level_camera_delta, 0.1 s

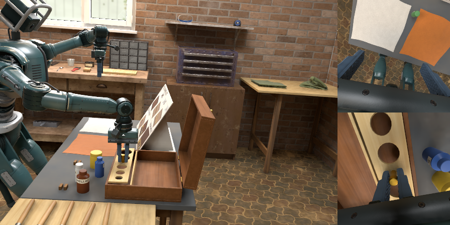R -140 525 1114, 2 100 -1, -100 2 -3, 15. L -339 283 1621, 0 100 0, 14 0 -99, 110. Base. Camera 1404, 2 28 96, 100 -7 0

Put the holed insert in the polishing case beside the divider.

R500501500500500500485 L500500500 B500500500
